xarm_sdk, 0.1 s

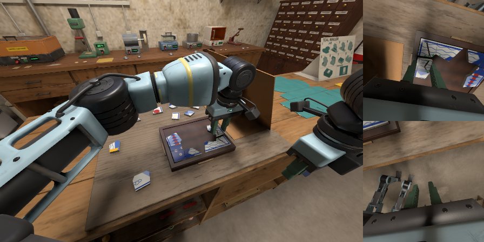R 415 -230 103, 0 0 -100, 50 -87 0, 25. L 569 -66 65, 2 1 -100, -49 87 0, 34. Base. Head 10 41. Camera 230 14 388, 74 13 -66, 17 -99 0
right.set_servo_cartesian([414.6, -229.6, 103.0, 179.8, 0.2, 29.9])
right.set_gripper_position(197)
left.set_servo_cartesian([569.2, -66.0, 65.3, 179.9, 1.1, -150.6])
left.set_gripper_position(264)
base.move(0.0, 0.0, 0.0)
head.move(9.9, 41.3)

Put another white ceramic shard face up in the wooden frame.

right.set_servo_cartesian([414.6, -229.4, 103.3, 179.8, 0.2, 29.9])
left.set_servo_cartesian([568.2, -66.1, 63.3, 179.9, 1.1, -150.6])
left.set_gripper_position(0)
base.move(0.2, -0.1, 0.0)
